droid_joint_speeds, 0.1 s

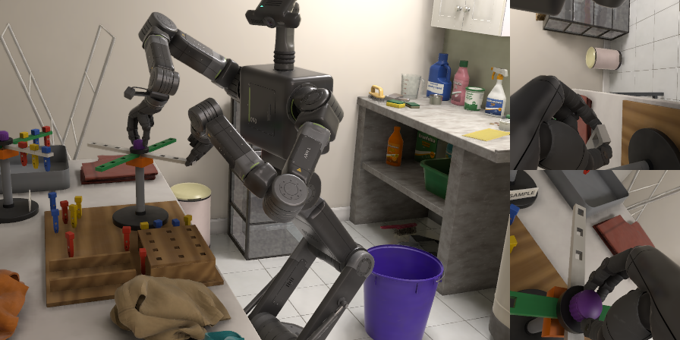R joints 125 15 -118 104 103 -101 155, 419 -125 1064, 0 -1 -100, 20 -98 1, 23, tips 11 29 124, 24 68 125, 7 66 125, -10 43 56, -22 41 51. L joints 51 33 -41 123 100 -85 -81, 320 23 1033, 33 -48 -82, 83 56 0, 9, tips 15 -30 124, 16 -63 125, 7 -45 62, -10 -43 56, -22 -42 51. Torso joints 318. Base. Camera 1043 1523 1542, -51 -81 -30, -85 52 4

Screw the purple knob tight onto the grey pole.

[-0.01, -0.02, 0.00, -0.06, 0.05, -0.03, 0.07, 0.92, 0.000, 0.000, 0.000, 0.000, 0.000, 0.000, 0.000, 0.000, 0.000, 0.000, 0.000, 0.000, 0.000, 0.000, 0.000, 0.00, 0.00, 0.00, 0.00, 0.00, 0.00, 0.00, 1.00, 0.000, 0.000, 0.000, 0.000, 0.000, 0.000, 0.000, 0.000, 0.000, 0.000, 0.000, 0.000, 0.000, 0.000, 0.000, 0.000, 0.000, 0.000, 0.00]
